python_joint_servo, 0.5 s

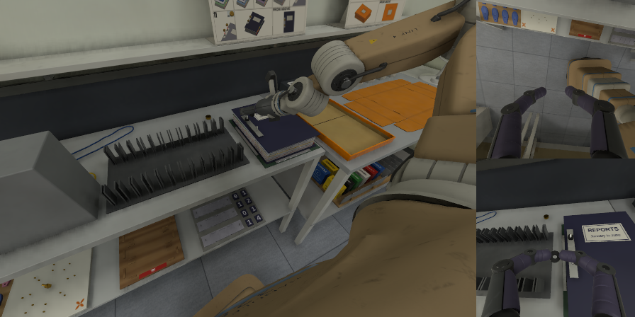R joints -28 120 22 132 -35 -38 -114, 485 -395 163, 82 -7 -57, -19 -97 -15, 11, tips 0 -14 130, 0 13 131. L joints 164 48 -144 111 -84 40 -136, 318 409 223, 0 0 -100, 0 -100 0, 30, tips 0 24 146, 0 -23 147. Torso joints 416. Base. Head -37 46. Camera 93 -48 480, 56 -41 -72, -60 -80 0
right.servo_j([-0.496, 2.086, 0.383, 2.304, -0.618, -0.668, -1.995])
right.gripper.move(0.011)
right.move_thumb(0.000, -0.014, 0.130)
right.move_index(0.000, 0.013, 0.131)
left.servo_j([2.869, 0.841, -2.517, 1.943, -1.463, 0.703, -2.381])
left.gripper.move(0.030)
left.move_thumb(0.000, 0.024, 0.146)
left.move_index(0.000, -0.023, 0.147)
torso.move(0.416)
base.move(0.000, 0.000, 0.000)
head.move(-0.638, 0.801)

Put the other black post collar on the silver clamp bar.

right.servo_j([-0.570, 2.118, 0.332, 2.218, -0.638, -0.587, -2.090])
right.gripper.move(0.000)
right.move_thumb(0.000, -0.008, 0.127)
right.move_index(0.000, 0.003, 0.125)
head.move(-0.636, 0.800)
